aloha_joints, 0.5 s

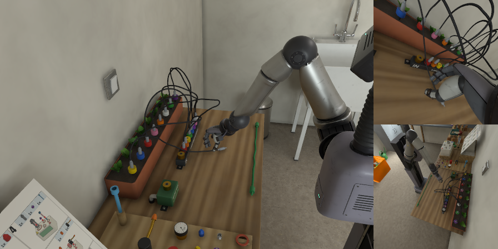R joints 154 3 -9 128 45 18 -17, 473 -249 107, 12 6 -99, 78 -62 6, 21, tips 13 23 105, 20 56 106, 5 56 105, -8 34 56. Torso joints 732. Base. Camera 327 625 808, 22 -80 -56, -97 -23 -5
[2.696, 0.058, -0.154, 2.237, 0.782, 0.314, -0.289, 0.26, 0.013, 0.023, 0.105, 0.020, 0.056, 0.106, 0.005, 0.056, 0.105, -0.008, 0.034, 0.056, 0.732, 0.000, 0.000, 0.000]

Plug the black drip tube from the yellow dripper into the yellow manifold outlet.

[2.656, 0.349, -0.427, 2.174, 0.468, 0.309, -0.437, 0.26, 0.012, 0.022, 0.104, 0.020, 0.056, 0.106, 0.005, 0.056, 0.105, -0.008, 0.034, 0.056, 0.732, 0.000, 0.000, 0.000]
